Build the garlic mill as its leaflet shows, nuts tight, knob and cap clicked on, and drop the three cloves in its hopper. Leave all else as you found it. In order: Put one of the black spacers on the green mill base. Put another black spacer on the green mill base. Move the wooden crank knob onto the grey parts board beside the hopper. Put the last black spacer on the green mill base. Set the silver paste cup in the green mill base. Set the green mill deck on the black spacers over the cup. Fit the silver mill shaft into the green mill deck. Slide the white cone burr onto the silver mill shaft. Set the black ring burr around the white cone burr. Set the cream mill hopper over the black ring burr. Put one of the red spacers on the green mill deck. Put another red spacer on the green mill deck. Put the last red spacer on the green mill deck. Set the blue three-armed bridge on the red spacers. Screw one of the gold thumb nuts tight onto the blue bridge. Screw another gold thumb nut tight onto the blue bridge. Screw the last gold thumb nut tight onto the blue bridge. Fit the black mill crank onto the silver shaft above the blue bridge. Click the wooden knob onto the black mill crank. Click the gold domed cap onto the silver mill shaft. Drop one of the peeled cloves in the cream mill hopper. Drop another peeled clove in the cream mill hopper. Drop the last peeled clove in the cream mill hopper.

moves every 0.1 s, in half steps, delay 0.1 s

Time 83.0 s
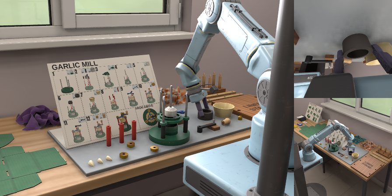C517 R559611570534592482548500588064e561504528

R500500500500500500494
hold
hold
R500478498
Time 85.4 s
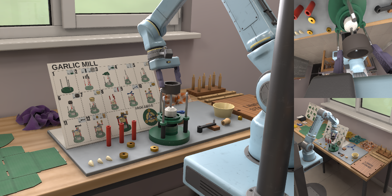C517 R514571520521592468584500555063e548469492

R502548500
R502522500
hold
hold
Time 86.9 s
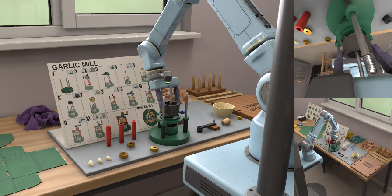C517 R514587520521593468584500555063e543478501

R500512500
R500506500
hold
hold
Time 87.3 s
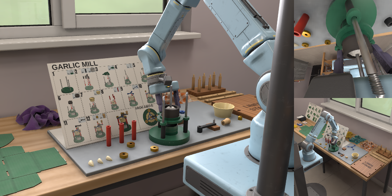C517 R514590520521593468584500555063e542480502

hold
R500500500500500500510
R500500500500500500508
hold
hold
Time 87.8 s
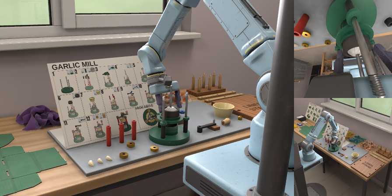C517 R514590520521593468584500555072e542480502

hold
hold
R495478507
R494456518502500500460
R504440536506498499460
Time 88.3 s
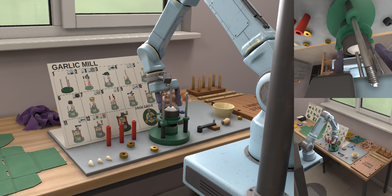C517 R513587521521593468584500555071e542479501

R520436553510496498460
R548452567516496497462
R572476574521494495500
R584494576524494497500
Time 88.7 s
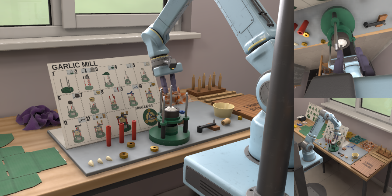C517 R521576533523595478582493557022e547474498

R588500575526494496500
R590500574526494496500
R586500573526492496500
R588502575526492496500
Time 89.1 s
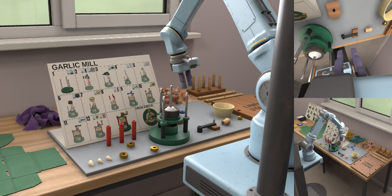C517 R539576550526596497579480558019e553471498

R588504573526494496500
R586514573524494497500
R583530570521494495500
R570554558516496497500
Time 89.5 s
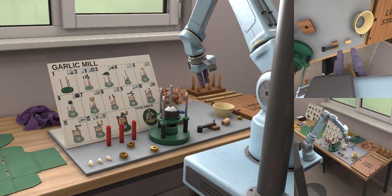C517 R558578566528595516575468558019e559472501

R555576545510498500500
R543590536
R532590526
R522572518502500500500
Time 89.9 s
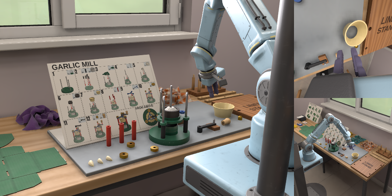C517 R570594575529593522574464557019e560481512

R512546510
R505522503
R502508502
hold
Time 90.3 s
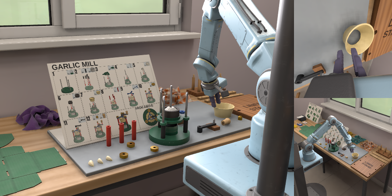C517 R573603577529593522574463557019e558489518

hold
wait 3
R505514503
R510528508
R512534508
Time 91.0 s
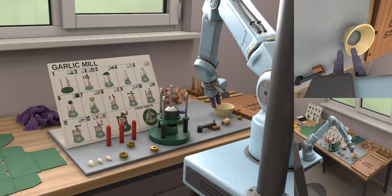C517 R573605577529593522574463557019e558490519

R510526506
R507514505
R505504505
hold
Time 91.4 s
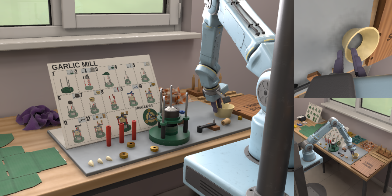C517 R575609579529593522574463556019e559494522

hold
R500498500500500500487
hold
R500500500
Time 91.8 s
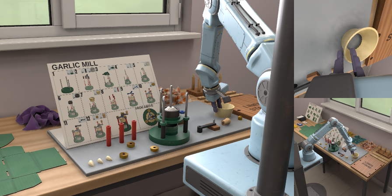C517 R575609579529593522574463557012e559494522

hold
hold
hold
R500478500500500500497
R498452498
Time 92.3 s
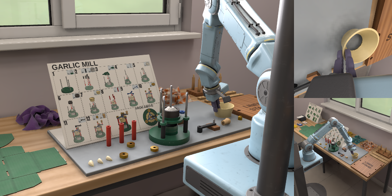C517 R575609579529593522574463556006e559494522

R492422492e523444464
R482408482
R466412465
R446426450500502500500
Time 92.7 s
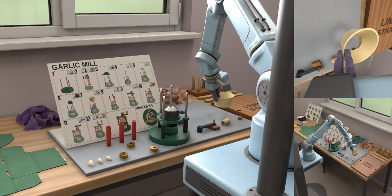C517 R573594577529593522574463556005e562483515

R433440439
R430452432498502500500
R427458430498502500500
R425458431500504498500
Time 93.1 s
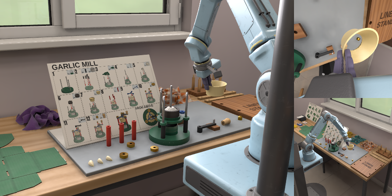C517 R560580564529593522575463555005e557472501

R425458429
R425458429500502500500
R427458428
R425458429498502500500
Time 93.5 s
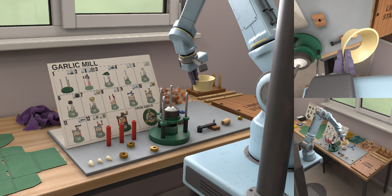C517 R544571549530593522576463554005e551465487

R425458429498504500500
R425458429
R423460429500502500500
R425470431
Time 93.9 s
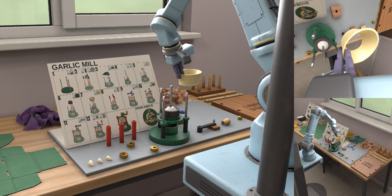C517 R528562533530593521577464552005e549460475

R438498440
R450530452498502500500
R472566474
R485586489
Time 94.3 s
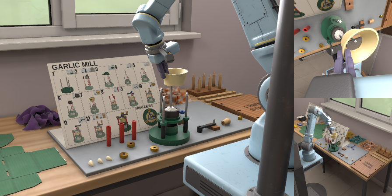C517 R514561520530593520578463551005e544460470

R495574497500500500500
R500546498
R502520500
R502508500
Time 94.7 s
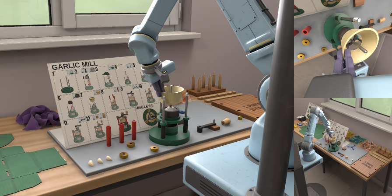C517 R512576519531593520578464551005e536466474

hold
hold
hold
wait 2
R500510502499500504500
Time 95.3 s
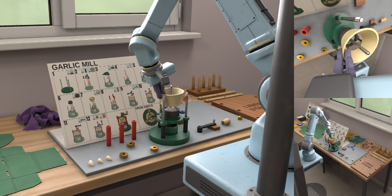C517 R512577519530593520578464551005e535466474

R501520504498502509500
R503524503497502507500
R500520502
R500516500
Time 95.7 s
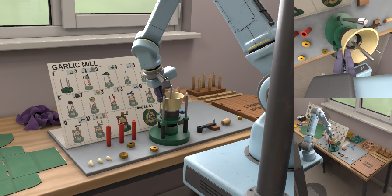C517 R512581519527595518580468551005e535467476

R500514500
R500510500
R500508500
R500504500
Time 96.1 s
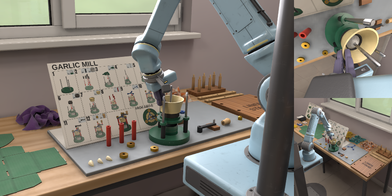C517 R512584519527595518580468551005e533469478

R500502500
hold
hold
R500500500500500500510
hold
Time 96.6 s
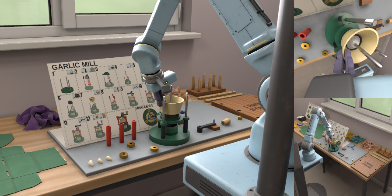C517 R512584519527595518580468551005e533469478

hold
hold
hold
hold
R493482495498500502500
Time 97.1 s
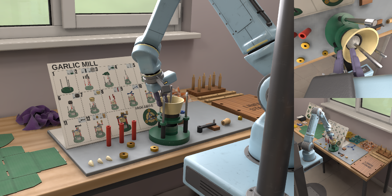C517 R512584519527595518580468551016e533469478

R480466492497500503513
R457472493494500510500
R433492494488502519500
R413516497481504527500
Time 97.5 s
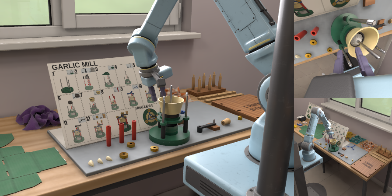C517 R506579518521597515581474552029e535467477

R409536498480504529500
R422560499483502526500e483548563
R449572499488502519500
R473562500
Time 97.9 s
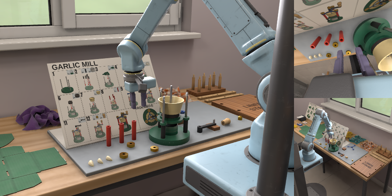C517 R488588517503600502585496552029e533475487

R489544498499500504500
R498522498
hold
hold
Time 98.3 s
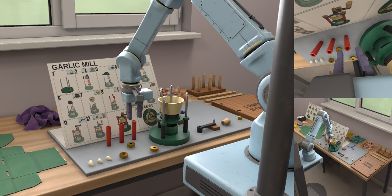C517 R486596517500600500585500552029e529481493

hold
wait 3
R500518502
R500534502
R500538502
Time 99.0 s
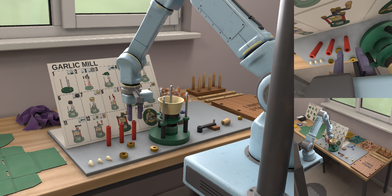C517 R486599517500600500586500552029e529482493

R500528500
R502516500
R502506502
R502500502
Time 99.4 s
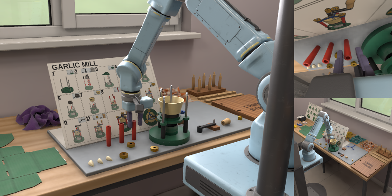C517 R486604518500600500585500552029e526486495

R500500502498500500483
hold
R502500500500500500500
hold
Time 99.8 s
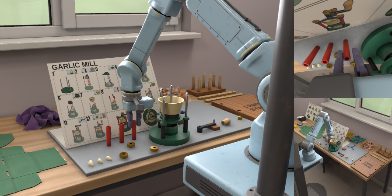C517 R487604518500600500585500552016e527486496

R500500500500500500494
hold
hold
hold
R500478500
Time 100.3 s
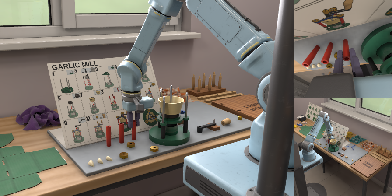C517 R487604518500600500585500552015e527486496

R500452500
R505424505
R512408510
R525402519500498500500
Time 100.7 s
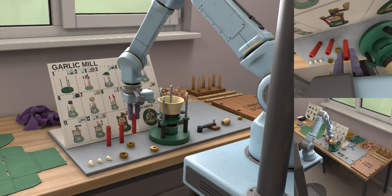C517 R487595518500600500586500552015e531480493

R537406529
R547414539
R557422543500498500500
R559424546
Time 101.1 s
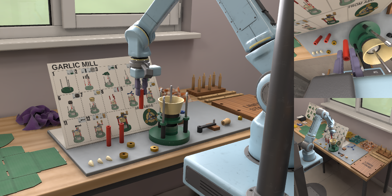C517 R495574524500600500585500553015e544469489

R559426546500498498500
R552436542500498498500
R542450534500498500500
R525474519
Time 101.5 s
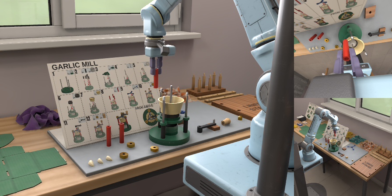C517 R507558534500600500584500554015e555463486

R512494510
hold
hold
R500500500
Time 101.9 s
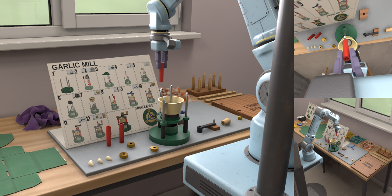C517 R511555536500600500584500554015e558462485

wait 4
R500502500
R500508498
R502510498500498500500
R502510498
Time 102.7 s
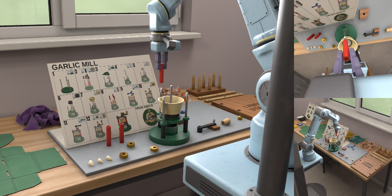C517 R511556536500600500584500554015e558462486

R502510498
R502512498
R502512498500498500500
R500512498
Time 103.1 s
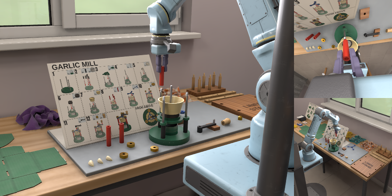C517 R511559536500600500583500555015e557462486

R500510500
R500512500
R500512500
R500512500
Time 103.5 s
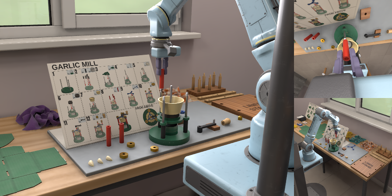C517 R511561536500600500583500556015e557463487

R500510500
R500510500
R500512500
R500512500
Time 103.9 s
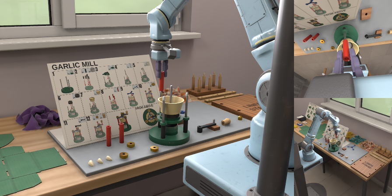C517 R511564536500600500583500556015e556464488

R500512500
R500508500
R500500500
hold
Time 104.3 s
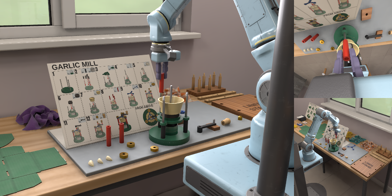C517 R511565536500600500583500556015e556464489

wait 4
R498502500
hold
R496504501
R498502498
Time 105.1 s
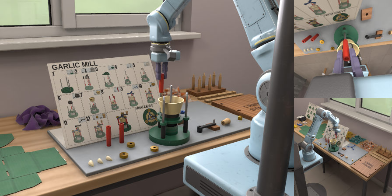C517 R511565536500600500583500556015e556464489

R500500498
R501500496
R502500498
R504500499
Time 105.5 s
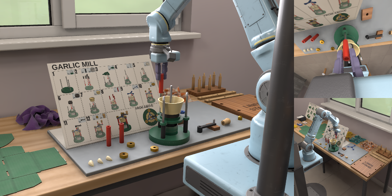C517 R511565535500600500583500556015e555464489

hold
R502500502
hold
R501500504
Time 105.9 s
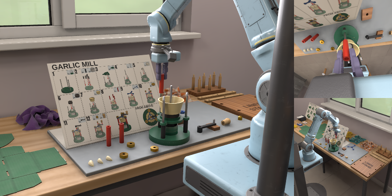C517 R511565536500600500583500556015e556464489

R498502502
hold
hold
R500500498
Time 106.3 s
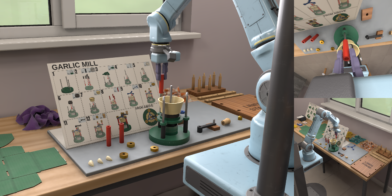C517 R511566536500600500583500556015e555465489

hold
hold
hold
R500516500
R500534500
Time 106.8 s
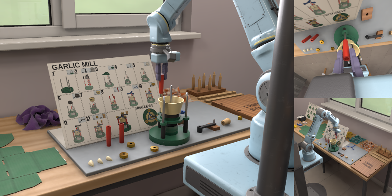C517 R511566536500600500583500556015e555465489

R500552500
R500560500
R500558500
R500550500
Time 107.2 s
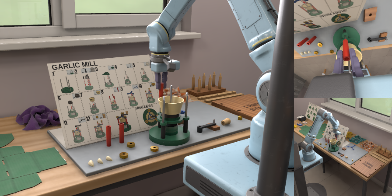C517 R511576536500600500583500556015e552468494

R502534500
R500522500
R500510500
hold
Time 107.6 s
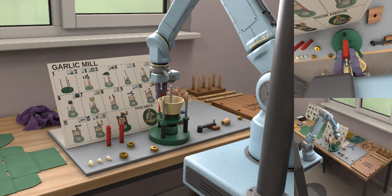C517 R511584536500600500583500556015e550472497

hold
R500500500500500500510
R500500500500500500507
hold
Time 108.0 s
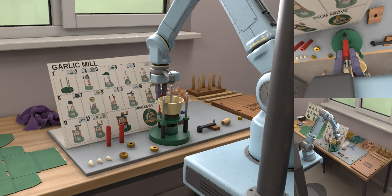C517 R511584536500600500583500556018e549472498

hold
hold
hold
R500480498
R498458498
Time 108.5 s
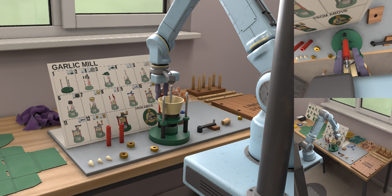C517 R511584536500600500583500556022e549472498

R493438495500504500500
R486430491500510500506
R471446482500520500500
R455478471500530500500
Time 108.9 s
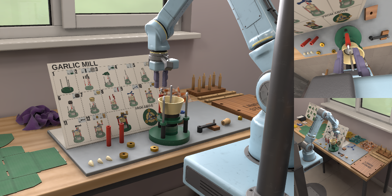C517 R509571534500600500586500551027e552467491

R441516464500540500500
R433540457500548500500
R428552454498550500500
R428556454498550500500
